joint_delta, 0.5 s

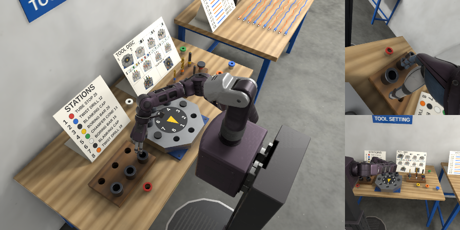R joints 59 36 -75 98 93 -65 -54, 422 -23 917, 1 0 -100, -27 96 -1, 73, tips 13 -3 105, 20 81 105, 5 82 105, -8 34 55, -18 33 49. Torso joints 733. Base. Camera -47 472 1997, 33 -52 -79, -84 -54 1

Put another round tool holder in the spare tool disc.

R484454468454502507431500t500499499l500500500 B500500500
